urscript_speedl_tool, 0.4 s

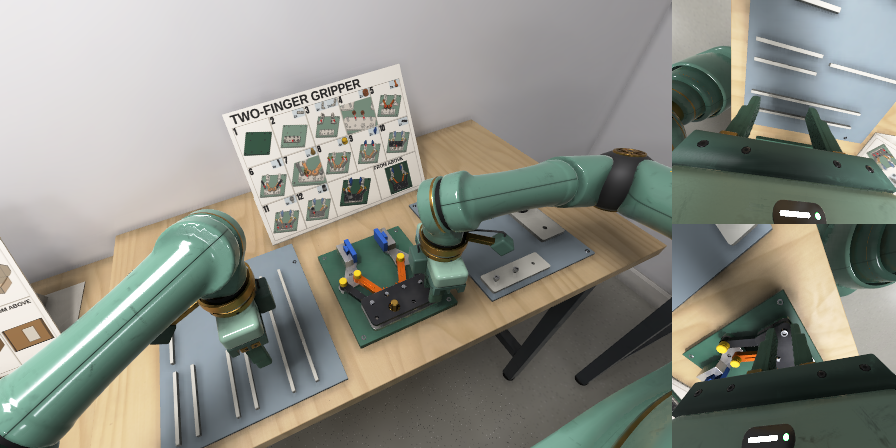R 122 511 314, 1 100 0, 8 0 -100, 20. L -166 455 213, -1 100 0, -38 0 92, 64. Base. Camera 556, -7 72 69, 99 10 0

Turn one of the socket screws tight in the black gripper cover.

speedl(in_tool([0.000, 0.002, 0.002, 0.01, 0.00, -1.43]), a=5) # right
rq_move(208) # right
speedl(in_tool([0.000, 0.000, 0.000, 0.00, 0.00, 0.00]), a=5) # left
rq_move(106) # left
set_base([0.000, 0.000, 0.000])
